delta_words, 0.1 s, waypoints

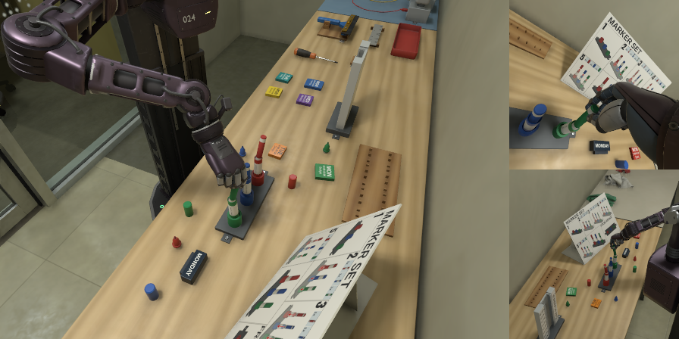R -39 527 458, 1 100 0, 67 0 -74, 0, tips 13 38 102, 23 55 107, 4 37 98, -8 34 52, -17 33 47. Base. Camera 695, 1 73 69, 100 -2 0

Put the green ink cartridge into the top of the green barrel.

R down 4 away 1 tipaway 0t506532478i491466481m500500501r500500500l500500498 B500500500
